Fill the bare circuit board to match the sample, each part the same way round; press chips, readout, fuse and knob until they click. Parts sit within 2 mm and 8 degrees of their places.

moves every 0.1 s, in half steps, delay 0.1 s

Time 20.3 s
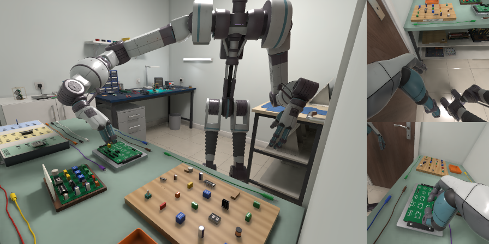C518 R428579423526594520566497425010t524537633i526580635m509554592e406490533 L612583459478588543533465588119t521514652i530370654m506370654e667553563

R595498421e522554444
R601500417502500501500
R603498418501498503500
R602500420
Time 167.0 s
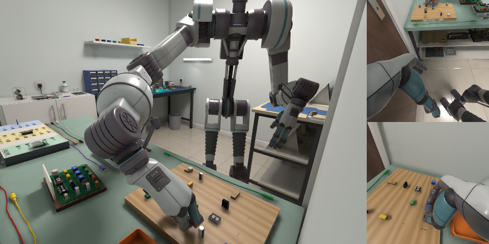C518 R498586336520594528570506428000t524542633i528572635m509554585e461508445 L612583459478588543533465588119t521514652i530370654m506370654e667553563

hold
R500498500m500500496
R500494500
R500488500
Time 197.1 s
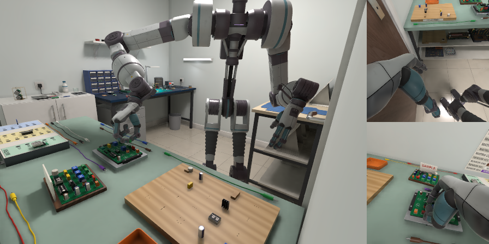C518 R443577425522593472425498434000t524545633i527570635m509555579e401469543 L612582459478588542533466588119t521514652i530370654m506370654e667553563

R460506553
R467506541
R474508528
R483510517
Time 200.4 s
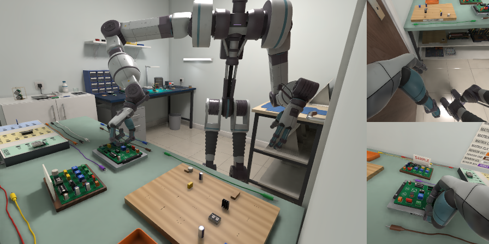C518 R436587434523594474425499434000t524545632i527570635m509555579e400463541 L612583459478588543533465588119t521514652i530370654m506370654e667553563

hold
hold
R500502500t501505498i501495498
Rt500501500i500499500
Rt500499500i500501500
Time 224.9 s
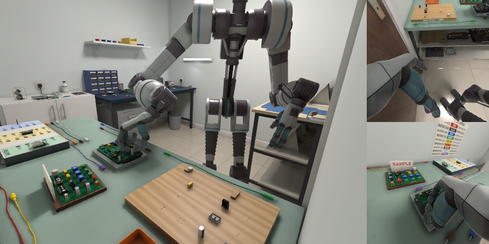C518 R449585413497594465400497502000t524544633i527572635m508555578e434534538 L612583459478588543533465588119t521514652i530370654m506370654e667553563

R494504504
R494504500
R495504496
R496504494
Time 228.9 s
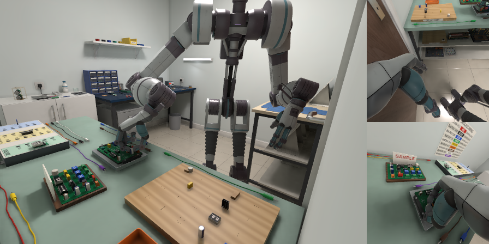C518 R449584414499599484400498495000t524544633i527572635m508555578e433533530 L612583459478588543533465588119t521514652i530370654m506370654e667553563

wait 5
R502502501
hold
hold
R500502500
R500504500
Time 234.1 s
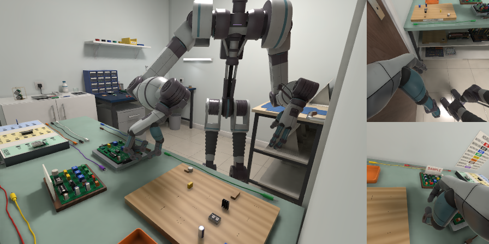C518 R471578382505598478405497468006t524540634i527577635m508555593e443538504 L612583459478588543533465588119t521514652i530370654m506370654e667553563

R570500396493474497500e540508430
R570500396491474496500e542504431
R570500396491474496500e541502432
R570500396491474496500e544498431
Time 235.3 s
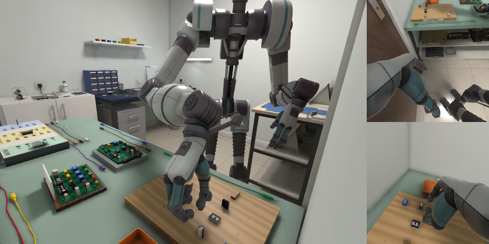C518 R507580330521594475430497429006t524540634i527577635m508555593e466536468 L612583459478588543533465588119t521514652i530370654m506370654e667553563

R501512498
hold
hold
hold
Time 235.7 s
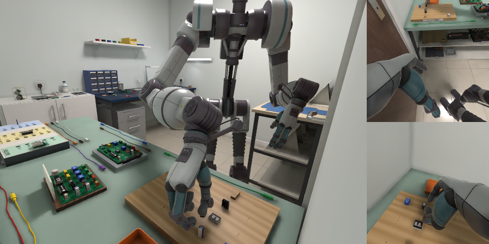C518 R507582329522594474430497428006t524540634i527577635m508555593e466537469 L612583459478588543533465588119t521514652i530370654m506370654e667553563

hold
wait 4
R506504490
R514506482501500498500
R514506482
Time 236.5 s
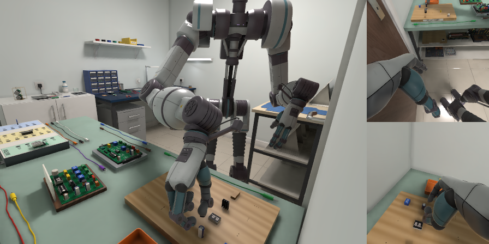C518 R508582328522594474430497428006t524540634i527577635m508555593e468537467 L612583459478588543533465588119t521514652i530370654m506370654e667553563

R509508488
R502512494
R501516498
R500516500
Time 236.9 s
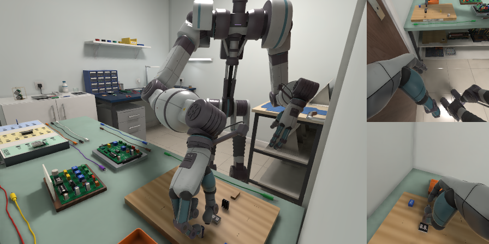C518 R509584326523594474430498428006t524540634i527577635m508555593e469537466 L612583459478588543533465588119t521514652i530370654m506370654e667553563

R502512501t500502500i500498500
R500508500t499505500i500495500
R500506500
Rt500504500i501495500
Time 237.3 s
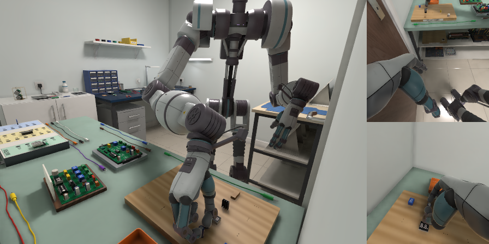C518 R509587326523594474430497428001t524543634i527574635m508555593e470537466 L612583459478588543533465588119t521514652i530370654m506370654e667553563

Rt501500499i501498499m500500499
Rt501505497i501495497m500500496
Rt501509495i501491495
Rt501510495m500500496
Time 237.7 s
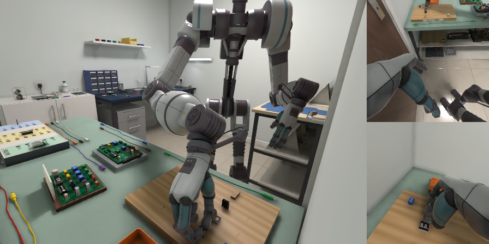C518 R509587326523594474430497428000t524543633i527572635m508555591e470537466 L612583459478588543533465588119t521514652i530370654m506370654e667553563

Rt502510495i502490495m500500496
Rm500500496
Rm500500496
Rt501510496m500500496
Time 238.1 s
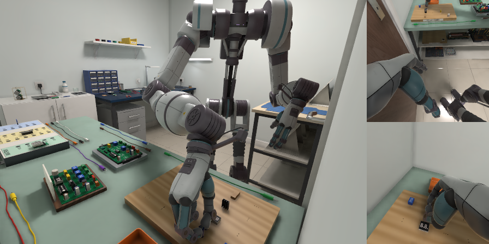C518 R509587326523594474430497428000t524544632i527572635m509555586e470537466 L612583459478588543533465588119t521514652i530370654m506370654e667553563

hold
Rm500500496
R500498500
R500494500
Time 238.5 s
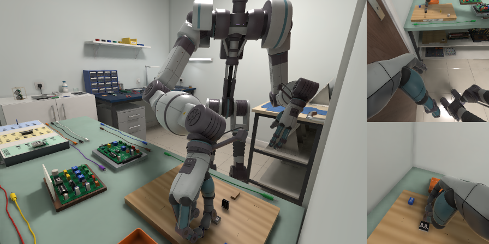C518 R509587326523594474430497428000t524544633i527572635m509555581e470537466 L612583459478588543533465588119t521514652i530370654m506370654e667553563

R500490500m500501498
R499484502
R499472502500496500500
R493460506500490500500e470484501
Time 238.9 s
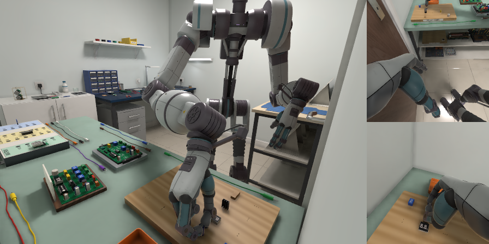C518 R509584326523594474430497428000t524544633i527572635m509556578e469537466 L612583459478588543533465588119t521514652i530370654m506370654e667553563

R475456525500480500500e438476521
R454462551500468500500
R434476577501456498500
R418492595503448499500
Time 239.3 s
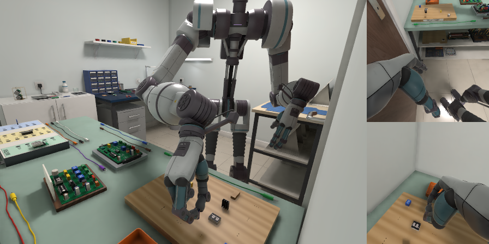C518 R504576333526594478443496418000t524544633i527572635m509556578e453532475 L613583458478588543533465588119t521514652i530370654m506370654e667553563

R411498601503444499500
R413498601501444498500e372418592
R413500601501444496500
R413500601501444496500
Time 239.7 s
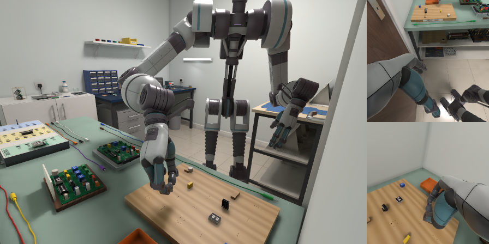C518 R487576354531595489478496403000t524544633i527572635m509556578e428517493 L612583459478588543533466588119t521514652i530370654m506370654e667553563

R415500598501446496500
R418500595501448496500
R419500593503450497500
R420500595503448497500
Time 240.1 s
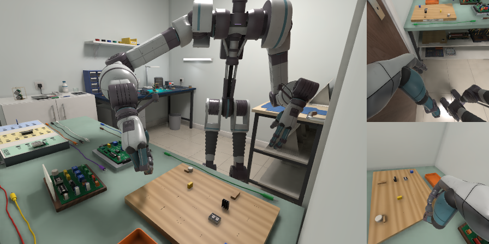C518 R471576374532595502515496401000t524544633i527572635m509556578e413501506 L612583459478588543533466588119t521514652i530370654m506370654e667553563

R419500597503446497500
R417500598501446496500
R425500589501450496500
R436500576503458499500
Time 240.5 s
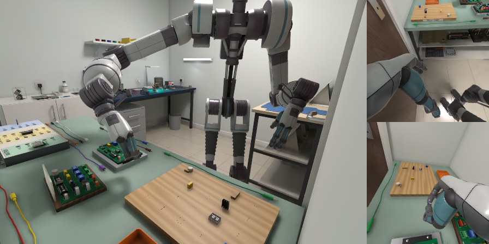C518 R454576394530595513549497413000t524544633i527572635m509556578e408494516 L612583459478588543533465588119t521514652i530370654m506370654e667553563

R452504558503466499500
R462506543503474499500
R476510529503482499500
R487510516503488499500
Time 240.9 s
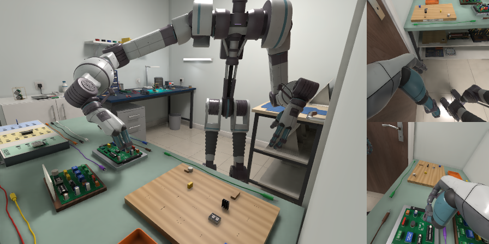C518 R445577405526594520567497426000t524544633i527572635m509556578e408493518 L612583459478588543533465588119t521514652i530370654m506370654e667553563

R493508508
R497504503502498501500
hold
hold
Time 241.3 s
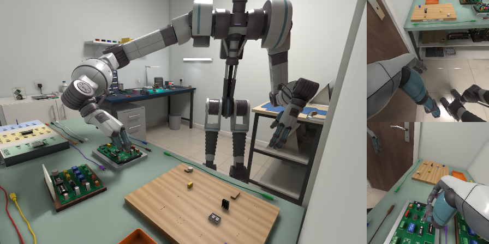C518 R444578407526594521570497428000t524544633i527572635m509556578e408494517 L612583459478588543533465588119t521514652i530370654m506370654e667553563

hold
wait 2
R503510503
R506518507500502500500
R506524507
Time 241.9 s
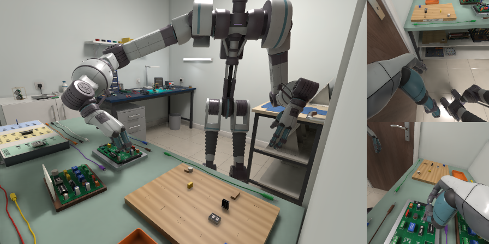C518 R444580408526594522569498428000t524544633i527572635m509556578e408494518 L612583459478588543533465588119t521514652i530370654m506370654e667553563

R503520503
R501518503
R502514501
R500510500
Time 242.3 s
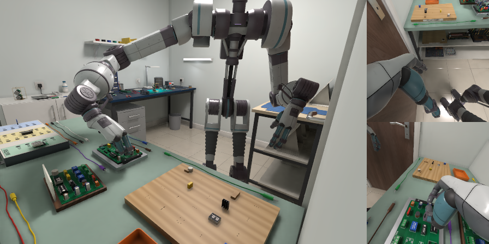C518 R445583408526594521569498428000t524544633i527572635m509556578e409496518 L612583459478588543533465588119t521514652i530370654m506370654e667553563

R500508500
R500506500
R500506500
hold
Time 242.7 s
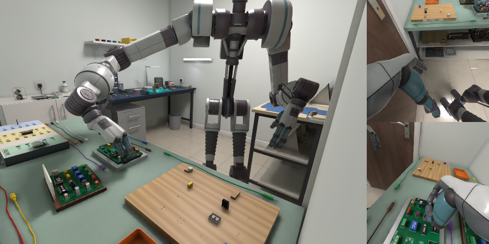C518 R445584408526594521569497428000t524544633i527572635m509556578e409497517 L612583459478588543533465588119t521514652i530370654m506370654e667553563

hold
hold
R499504502
hold
hold
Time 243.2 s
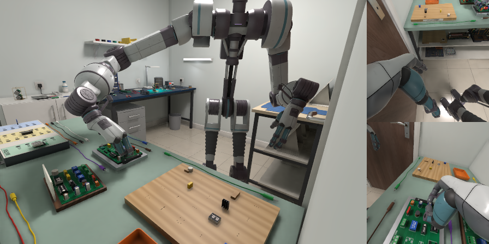C518 R445584408526594521569498428000t524544632i527572635m509556578e409497517 L612583459478588543533465588119t521514652i530370654m506370654e667553563

R501504498t503509496
hold
R503504499
R504504501
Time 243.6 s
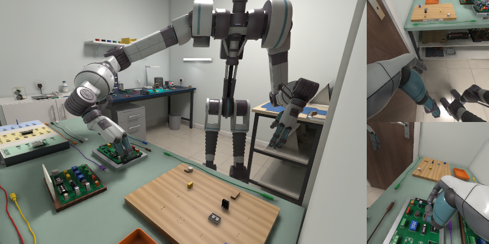C518 R445584408526594521569498428000t525544633i527572635m509556578e409497517 L612583459478588543533465588119t521514652i530370654m506370654e667553563

hold
R503504503
R502504505
R500504504
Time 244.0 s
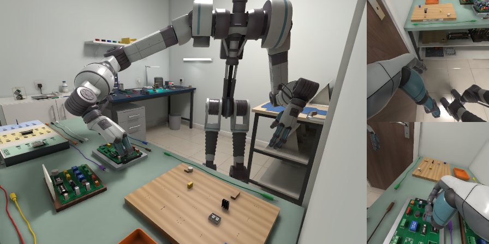C518 R445584408525594521569498428000t525544633i527572635m509556578e409497518 L612583459478588543533465588119t521514652i530370654m506370654e667553563

R499504504
hold
R499506502
R500506500
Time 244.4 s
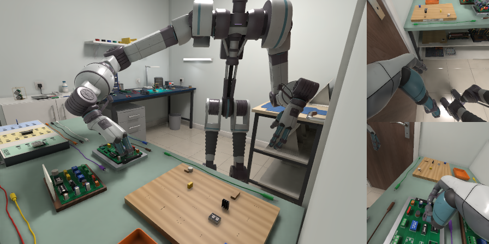C518 R445584408526594521569497428000t525544633i527572635m509556578e409497518 L612583459478588543533465588119t521514652i530370654m506370654e667553563

hold
R502506501
hold
hold
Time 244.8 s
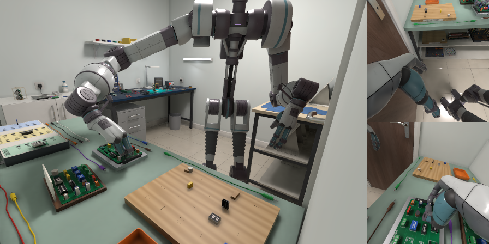C518 R445584408526594521569498428000t526544632i527572635m509556578e409497518 L612583459478588543533465588119t521514652i530370654m506370654e667553563

R500504500
R501504498
hold
R504504500
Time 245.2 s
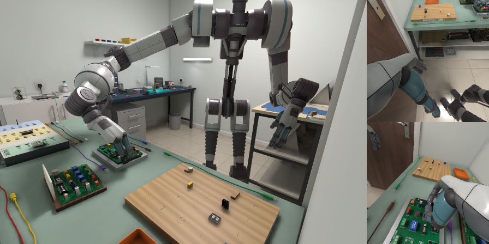C518 R445584408526594521569498428000t526544633i527572635m509556578e409497517 L612583459478588543533465588119t521514652i530370654m506370654e667553563

R504504501
R505504504t500510496
R502504505
R500504506
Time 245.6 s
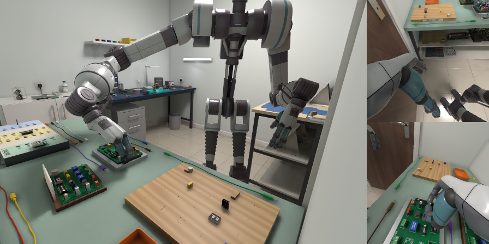C518 R445584408525594521569498428000t525544633i527572635m509556578e409497518 L612583459478588543533465588119t521514652i530370654m506370654e667553563

R499504504
R497506503
R496506500
R496506499
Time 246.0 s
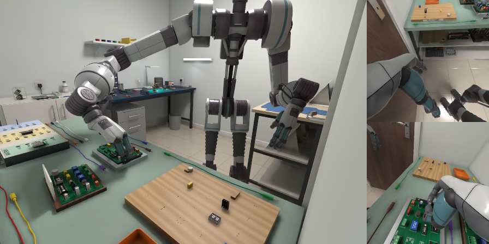C518 R445584408526594521569497428000t525544633i527572635m509556578e409497518 L612583459478588543533465588119t521514652i530370654m506370654e667553563

R499506497
R501506496
R502506501
hold
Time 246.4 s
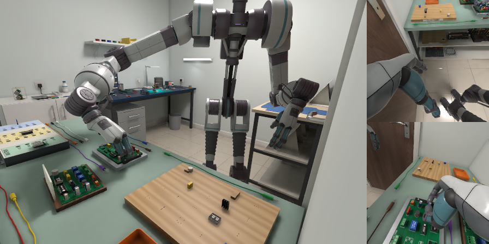C518 R444584408526594521569498428000t525544632i527572635m509556578e409497517 L612583459478588543533465588119t521514652i530370654m506370654e667553563

R501506503
hold
hold
R506506502
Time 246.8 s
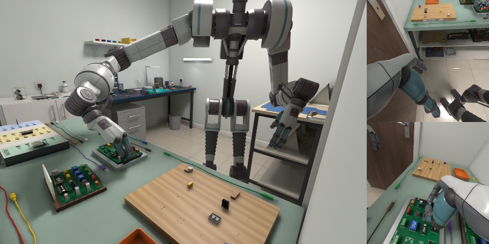C518 R445584408525594521569498428000t525544632i527572635m509556578e409497517 L612583459478588543533465588119t521514652i530370654m506370654e667553563

R507504503
R505504504
R500504504
R498504506
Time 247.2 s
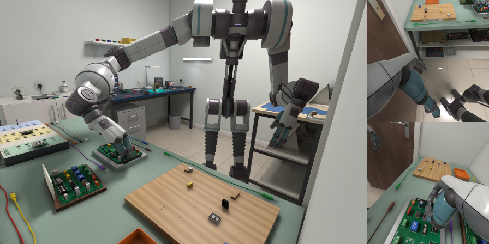C518 R445584408525594521569498428000t525544633i527572635m509556578e409497518 L612583459478588543533465588119t521514652i530370654m506370654e667553563

R497506503
R496506500
R496506499
R497506497
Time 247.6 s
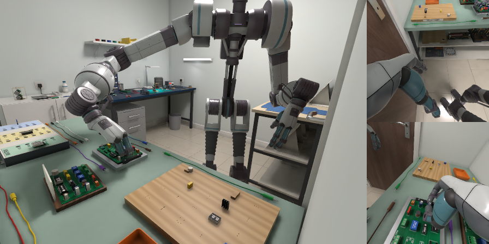C518 R445584408526594521569497428000t525544633i527572635m509556578e409497518 L613583459478588543533465588119t521514652i530370654m506370654e667553563

R500506496
R503504497
R506504500
R506504502
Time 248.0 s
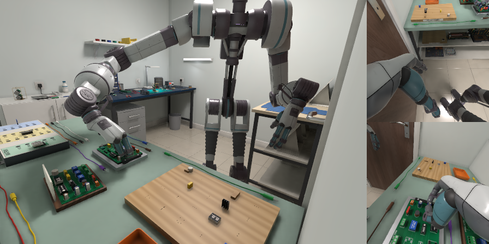C518 R445584408526594521569498428000t525544633i527572635m509556578e409497517 L612583459478588543533465588119t521514652i530370654m506370654e667553563

R505506504
R503506503
R499508502
hold
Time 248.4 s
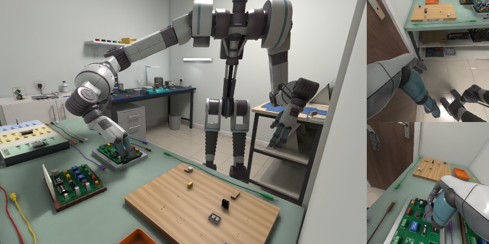C518 R445584408525594521569498428000t525544632i527572635m509556578e409497518 L612583459478588543533465588119t521514652i530370654m506370654e667553563

hold
hold
R499500502
R499492502
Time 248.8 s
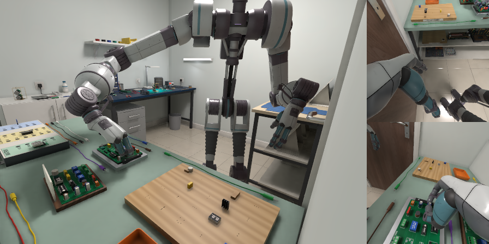C518 R445584408525594521569498428000t525544632i527572635m509556578e409497518 L612583459478588543533465588119t521514652i530370654m506370654e667553563

R500488500
R500488500
R500492500
hold
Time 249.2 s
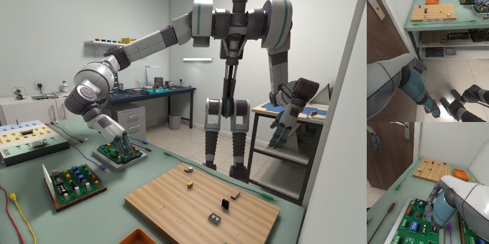C518 R445582408525594521569498428000t525544633i527572635m509556578e409496518 L612583459478588543533466588119t521514652i530370654m506370654e667553563

hold
hold
R500504500494494504500
R501508498490490509500
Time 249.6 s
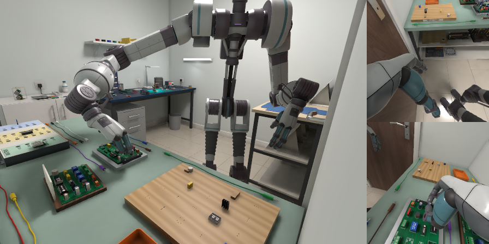C518 R445582408525594521569497428000t525544633i527572635m509556578e409496518 L612583459478588543533465588119t521514652i530370654m506370654e667553563

R501508498492492510500
R500506500
R500506500
R500506500
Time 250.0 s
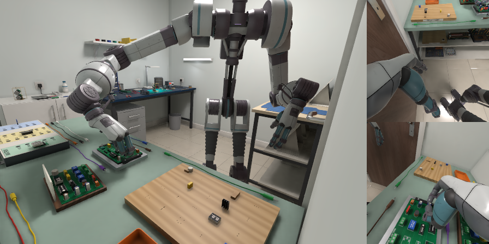C518 R445583408520596518573498431000t525544633i527572635m509556578e409496518 L612583459478588543533466588119t521514652i530370654m506370654e667553563

R500506500
R500506500e499496497
hold
hold
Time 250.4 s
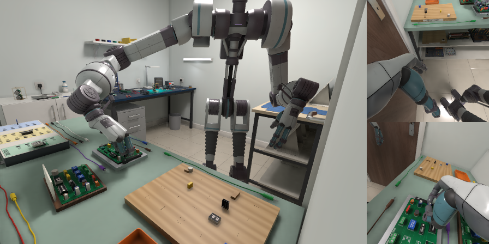C518 R445584408520597517573498431000t525544633i527572635m509556578e409495518 L612583459478588543533466588119t521514652i530370654m506370654e667553563

hold
hold
hold
R500504500
R503504499
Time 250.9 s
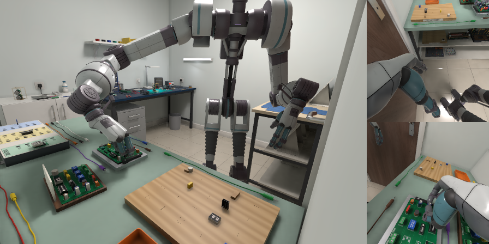C518 R445584408520597517573498431000t525544633i527572635m509556578e409495518 L612583459478588543533465588119t521514652i530370654m506370654e667553563

R500504500
hold
R499504502
R499504504
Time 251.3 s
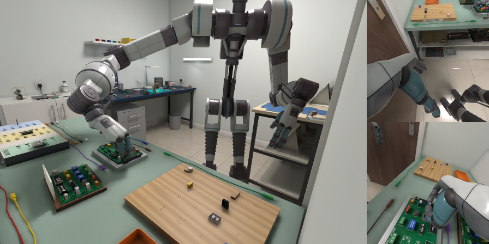C518 R445584407520596517573498431000t525544633i527572635m509556578e409495518 L612583459478588543533465588119t521514652i530370654m506370654e667553563

hold
R497504503
R499506502
hold
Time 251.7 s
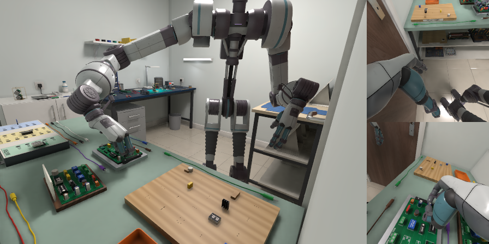C518 R444584408520596517573498431000t525544633i527572635m509556578e409495518 L612583459478588543533465588119t521514652i530370654m506370654e667553563

hold
R500502500
R500498500503500499500
R500498500506492496500
